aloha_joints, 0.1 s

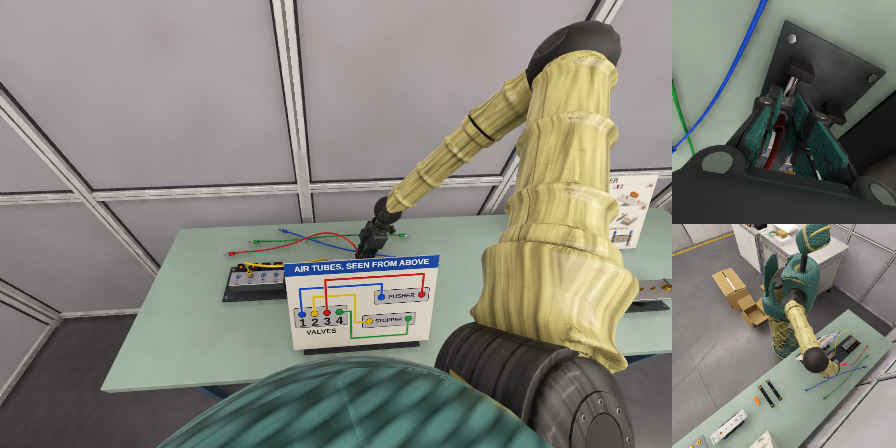R joints 130 51 1 119 -72 -18 -39, 557 -412 78, 9 24 -97, -94 35 0, 16. Torso joints 845. Base. Head -30 46. Camera 121 -42 834, 60 -35 -72, -50 -87 0
[2.268, 0.889, 0.015, 2.069, -1.258, -0.308, -0.672, 0.14, 0.845, 0.000, 0.000, 0.000, -0.525, 0.803]

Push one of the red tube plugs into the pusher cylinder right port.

[2.270, 0.884, 0.013, 2.069, -1.258, -0.309, -0.669, 0.00, 0.845, 0.000, 0.000, -0.001, -0.525, 0.803]
